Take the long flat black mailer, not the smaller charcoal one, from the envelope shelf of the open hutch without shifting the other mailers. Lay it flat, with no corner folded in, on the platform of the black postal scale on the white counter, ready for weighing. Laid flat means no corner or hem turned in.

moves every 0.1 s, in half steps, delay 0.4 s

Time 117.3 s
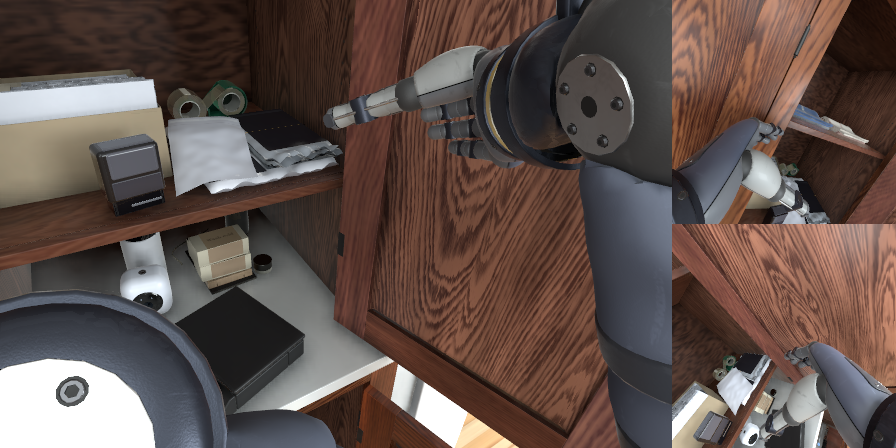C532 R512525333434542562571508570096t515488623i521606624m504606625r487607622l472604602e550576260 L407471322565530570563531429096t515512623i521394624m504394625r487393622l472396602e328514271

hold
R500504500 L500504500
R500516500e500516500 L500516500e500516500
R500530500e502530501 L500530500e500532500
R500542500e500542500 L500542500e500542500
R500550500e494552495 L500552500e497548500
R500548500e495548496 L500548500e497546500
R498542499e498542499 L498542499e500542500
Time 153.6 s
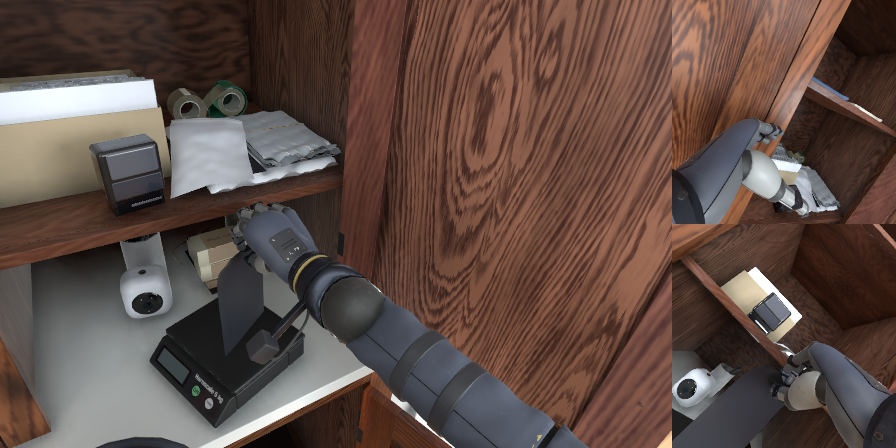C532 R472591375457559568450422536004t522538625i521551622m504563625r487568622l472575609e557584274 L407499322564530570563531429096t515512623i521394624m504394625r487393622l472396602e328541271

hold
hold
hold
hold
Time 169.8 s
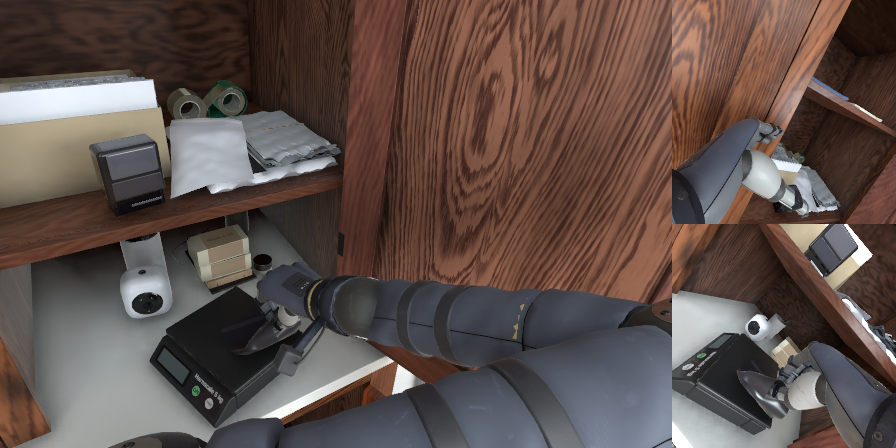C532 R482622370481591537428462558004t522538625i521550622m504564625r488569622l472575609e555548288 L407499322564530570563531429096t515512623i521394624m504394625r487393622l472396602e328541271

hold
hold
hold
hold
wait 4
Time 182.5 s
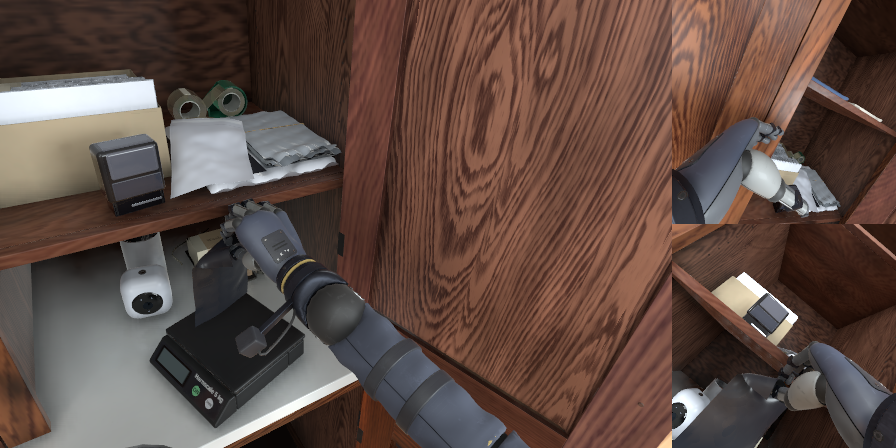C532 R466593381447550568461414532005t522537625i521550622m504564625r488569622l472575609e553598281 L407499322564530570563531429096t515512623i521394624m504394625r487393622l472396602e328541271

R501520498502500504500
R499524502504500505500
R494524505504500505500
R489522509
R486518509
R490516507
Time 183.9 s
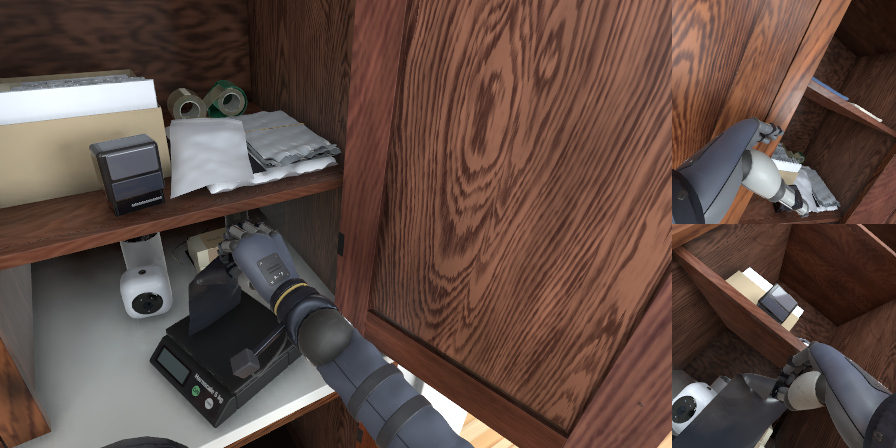C532 R463603383445546569464412530005t522537625i521550622m504564625r488569622l472575609e548608280 L407499322564530570563531429096t515512623i521394624m504394625r487393622l472396602e328541271

R518512486498500496500
R513510489498500496500
R508506493497500498500
R504502498497500498500
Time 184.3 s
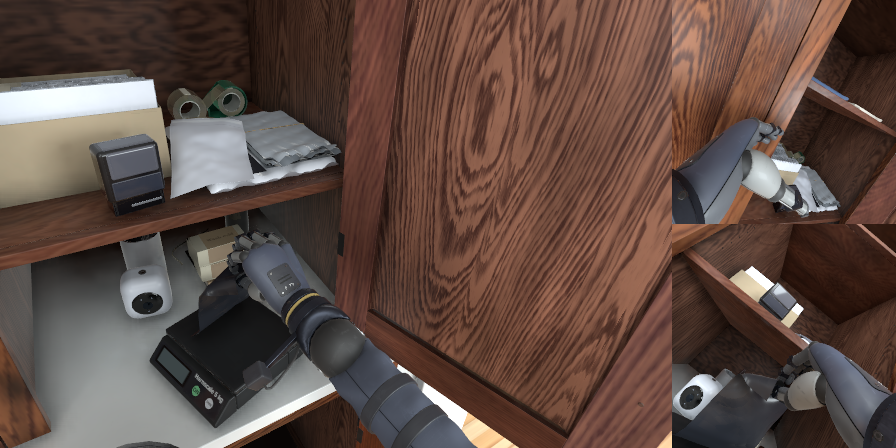C532 R468606379446549568462413532005t522537625i521550622m504564625r488569622l472575609e551603275 L407499322565530570563531429096t515512623i521394624m504394625r487393622l472396602e328541271

hold
hold
hold
R498500499
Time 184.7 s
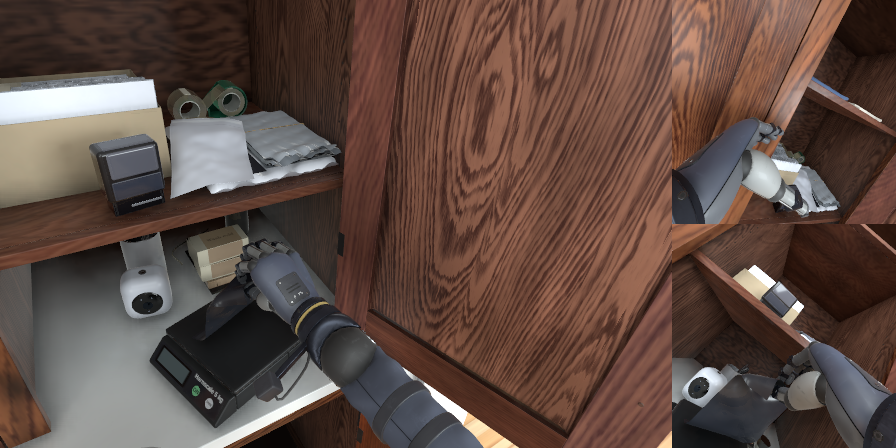C532 R471608377447551568460415534005t522537625i521550622m504564625r488569622l472575609e552600273 L407499322564530570563531429096t515512623i521394624m504394625r487393622l472396602e328541271

hold
R502508497
R509516494
R514526491
R518532486500500497500
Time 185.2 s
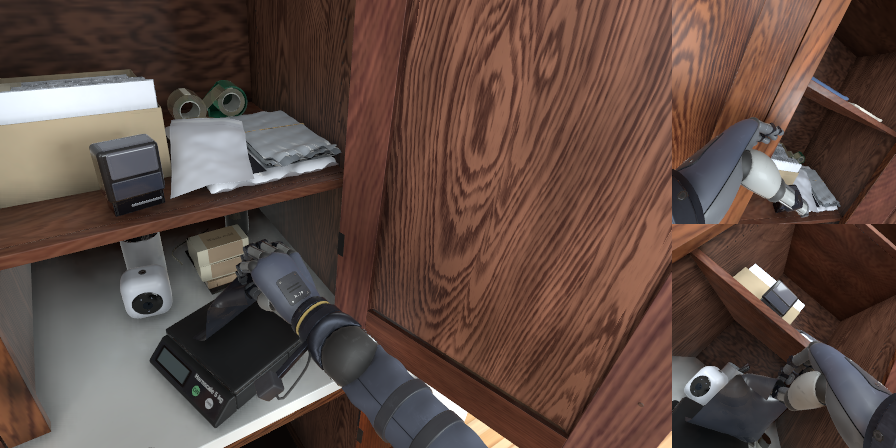C532 R471608377447552567460415534005t522537625i521550622m504564625r488569622l472575609e552600273 L407499322564530570563531429096t515512623i521394624m504394625r487393622l472396602e328541271

R522536484496500495500
R522536484
R522536484497500498500
R522536484495500496500e507478490
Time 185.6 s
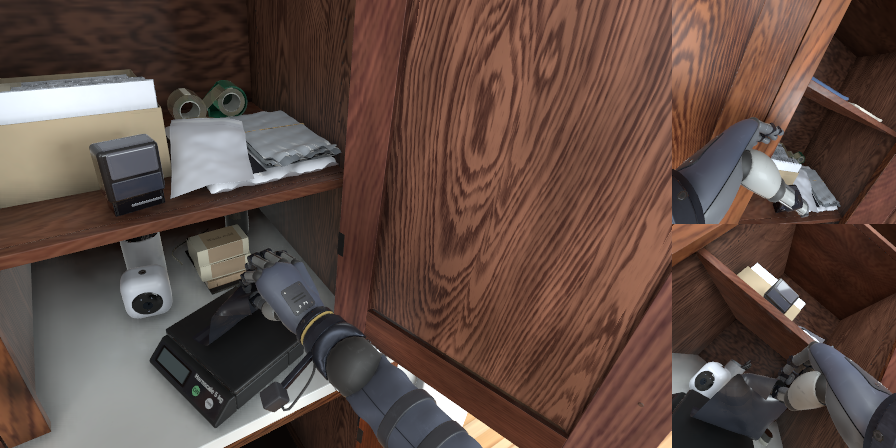C532 R474614375448553567459415534005t522537625i521550622m504564625r488569622l472575609e553599270 L407499322564530570563531429096t515512623i521394624m504394625r487393622l472396602e328541271

R518532486496500495500e510472497
R514526488498500496500
R511520491
R509514494498500499500
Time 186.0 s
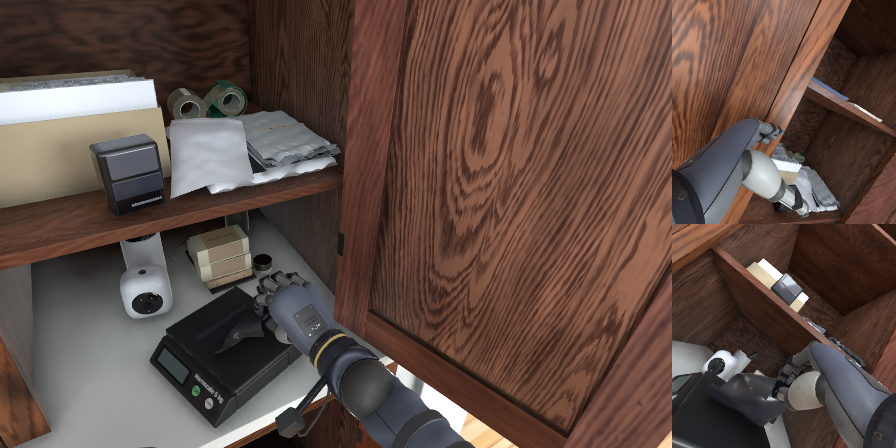C532 R479622371449556566457418537005t522537625i521550622m504564625r488569622l472575609e554596266 L407499322564530570563531429096t515512623i521394624m504394625r487393622l472396602e328541271

R505508496
R501502498
hold
hold
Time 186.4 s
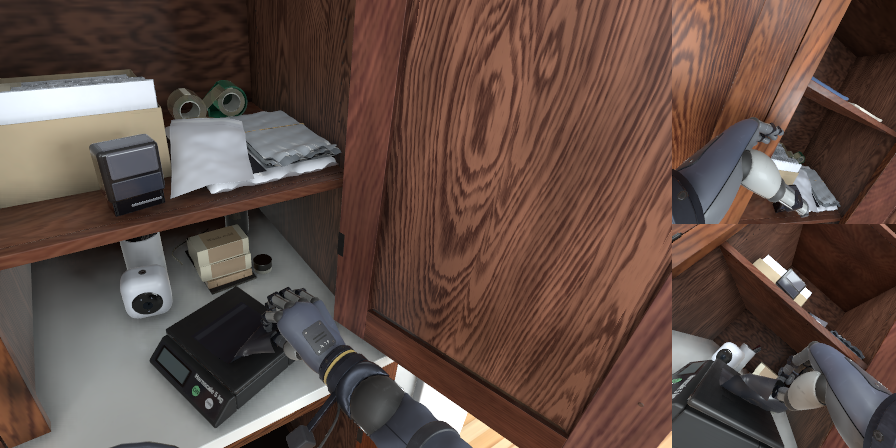C532 R481626369450557565455419538005t522537625i521550622m504564625r488569622l472575609e554594266 L407499322564530570563531429096t515512623i521394624m504394625r487393622l472396602e328541271

R502502497498500499500
R508508493
R513512489498498496500
R515516489496500495500
R515516489497500498500
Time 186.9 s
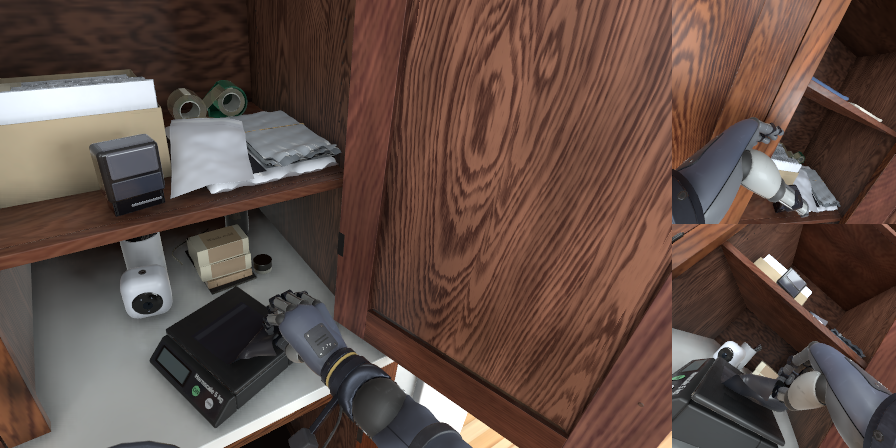C532 R482627369451558564455419538005t522537625i521550622m504564625r488569622l472575609e555593265 L407499322564530570563531429096t515512623i521394624m504394625r487393622l472396602e328541271

R515514489497500498500
R511512491498500496500
R509510494498500496500
R506508495
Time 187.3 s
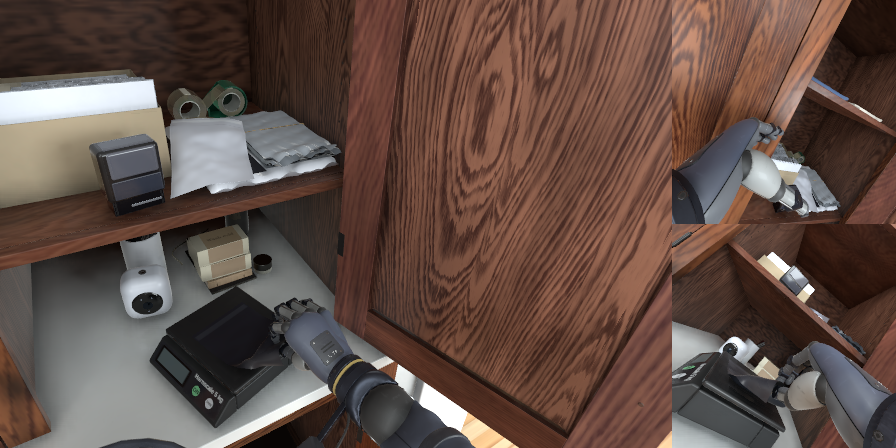C532 R485631366452561563453421540005t522537625i521550622m504564625r488569622l472575609e555590264 L407499322564530570563531429096t515512623i521394624m504394625r487393622l472396602e328541271

R502506497
R501504498
hold
hold
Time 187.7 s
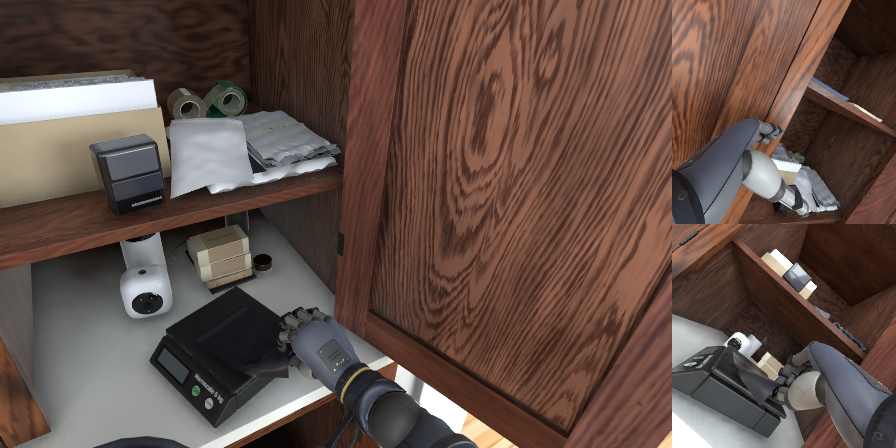C532 R487633365453563562451423541005t522537625i521550622m504564625r488569622l472575609e556589263 L407499322564530570563531429096t515512623i521394624m504394625r487393622l472396602e328541271

hold
hold
R498500493
R497500488498500499500
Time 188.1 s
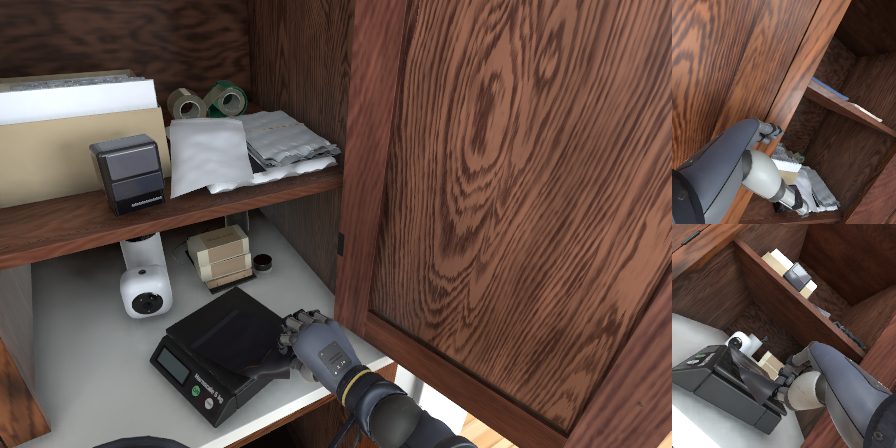C532 R487633365453563562451423541005t522537625i521550622m504564625r488569622l472575609e556589263 L407499322564530570563531429096t515512623i521394624m504394625r487393622l472396602e328541271

R493502482
R490502480
R487502481
R486504485
R486506495
R485504504
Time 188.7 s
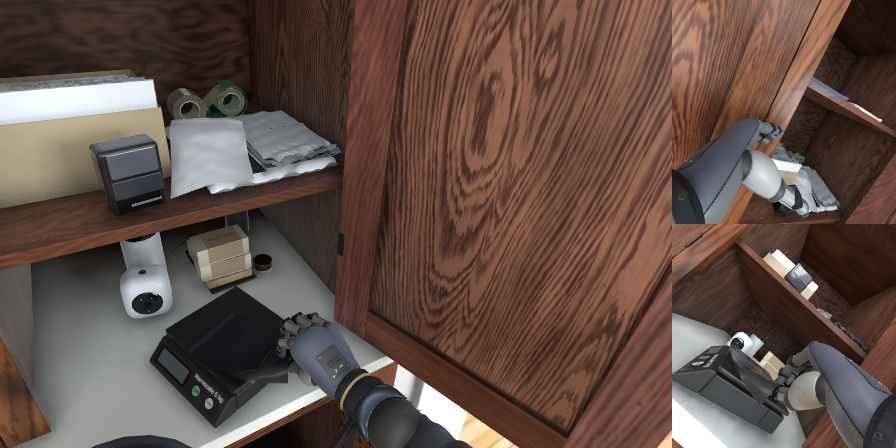C532 R486634362454564562451424542005t522537625i521550622m504564625r488569622l472575609e555589260 L407499322564530570563531429096t515512623i521394624m504394625r487393622l472396602e328541271

R487502511
R488502516
R490502517
R491500516
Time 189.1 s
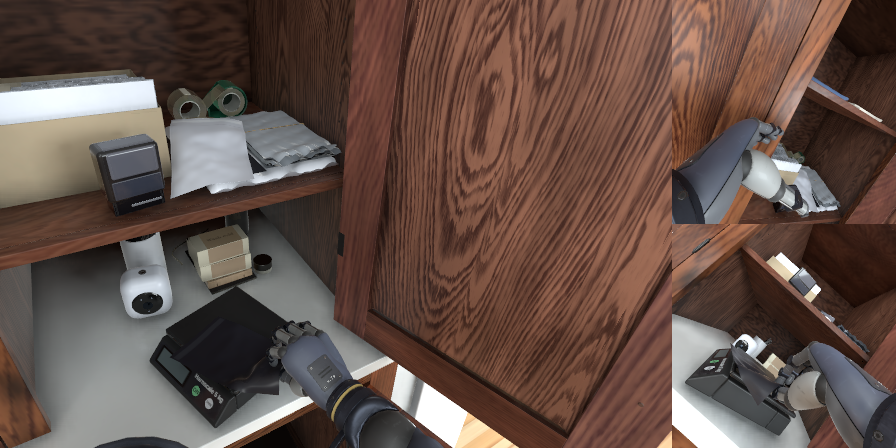C532 R483635360454564562451424542005t522537625i521550622m504564625r488569622l472575609e555591259 L407499322564530570563531429096t515512623i521394624m504394625r487393622l472396602e328541271

R493500512
R495500506
R498500503
hold
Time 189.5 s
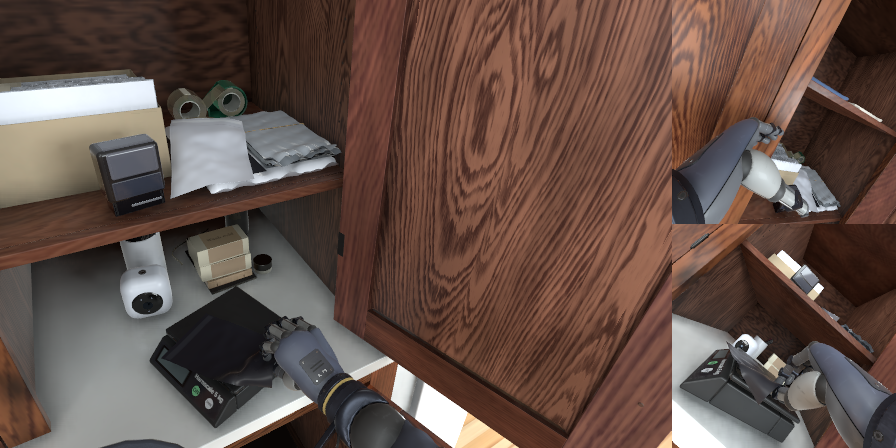C532 R481635363454564562451424541005t522537625i521550622m504564625r488569622l472575609e554593263 L407499322564531570563531429096t515512623i521394624m504394625r487393622l472396602e328541271

hold
hold
hold
R500498503497508500500
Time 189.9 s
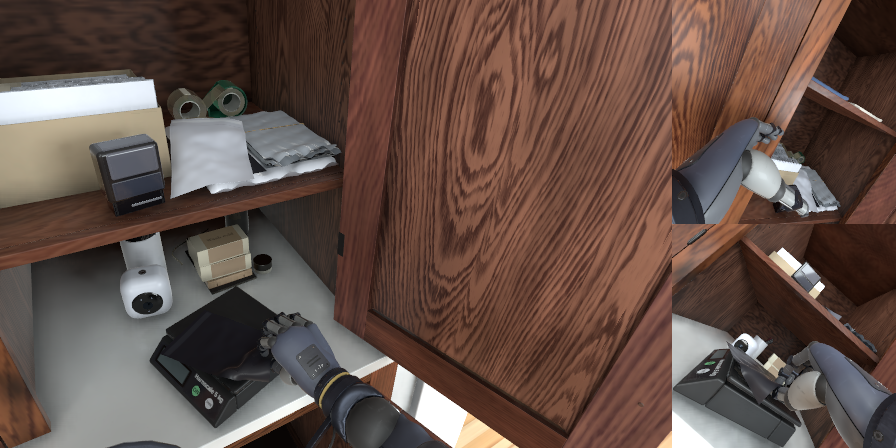C532 R480635364454564562451424542005t522537625i521550622m504564625r488569622l472575609e554594264 L407499322564530570563531429096t515512623i521394624m504394625r487393622l472396602e328541271

R501496506493514500500
R500494507490514500500
R499494509493514500500
R493496512493514500500
R488498516490512500500
R484498518492508501500
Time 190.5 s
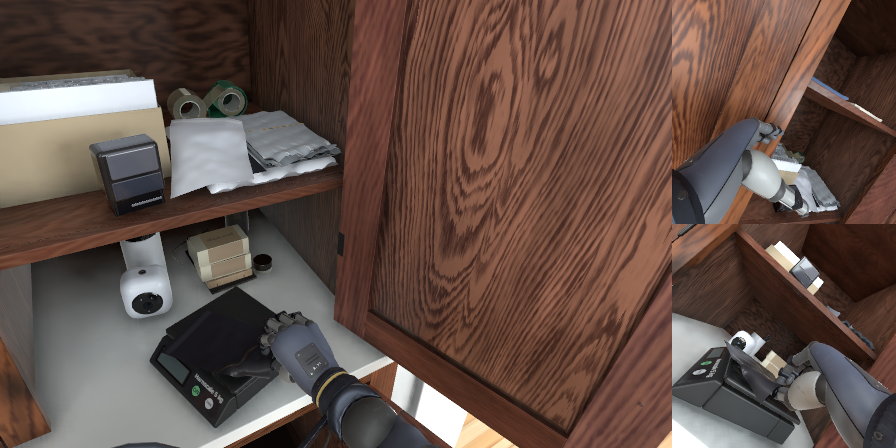C532 R480635366458566562454425547005t522537625i521550622m504564625r488569622l472575609e552598261 L407499322564531570563531429096t515512623i521394624m504394625r487393622l472396602e328541271

R483498520493508500500
R486498519494508501500
R487498515494504501500e475540507
R491498509e483526503
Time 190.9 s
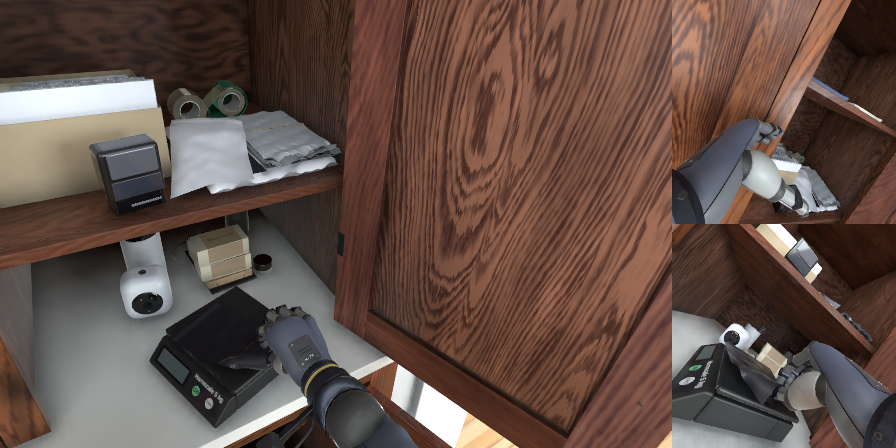C532 R479634369463570561459429557005t522537625i521550622m504564625r488569622l472575609e548606260 L407499322564531570563531429096t515512623i521394624m504394625r487393622l472396602e328541271

Re494510501
hold
hold
hold
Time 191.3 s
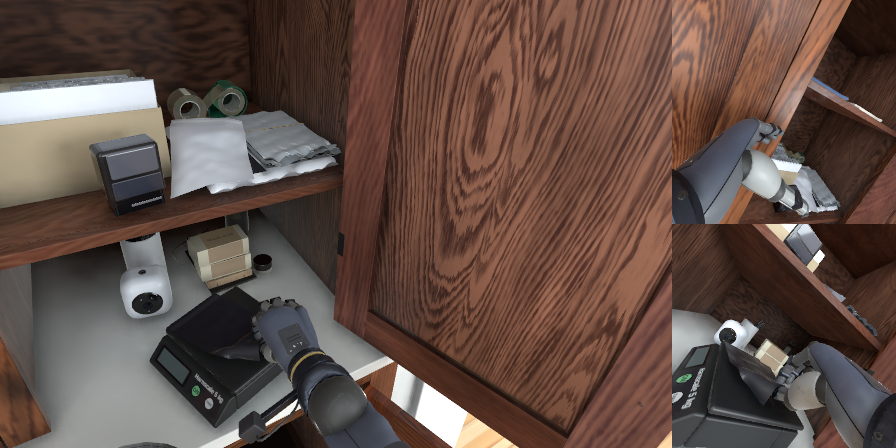C532 R476634372466572560461431561005t522537625i521550622m504564625r488569622l472575609e545613262 L407499322564531570563531429096t515512623i521394624m504394625r487393622l472396602e328541271

hold
R500504497493500500500
R500510497486498499500e515476516
R500512500487498498500e521470523
R503512502490498497500e516476519
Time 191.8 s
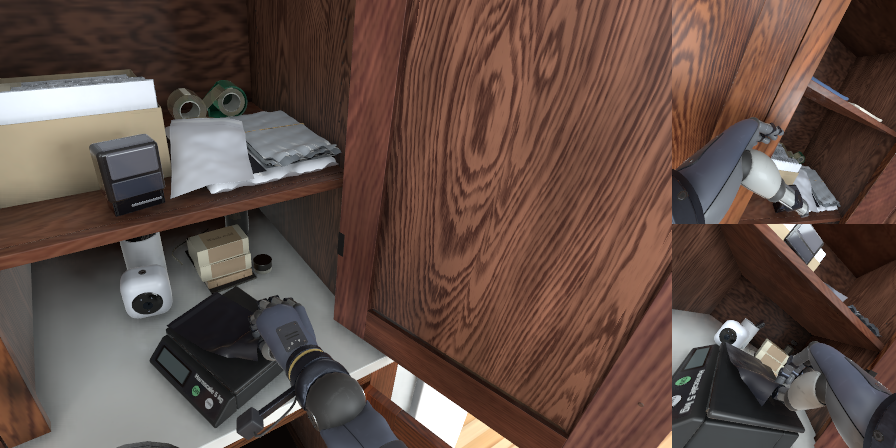C532 R476634373466572560461431561005t522537625i521550622m504564625r488569622l472575609e544614262 L407499322564530570563531429096t515512623i521394624m504394625r487393622l472396602e328541271

R506508502492498497500e514480515
R508504503e513480512
R509504504498500496500e511480513
R510500507499500494500e511480513
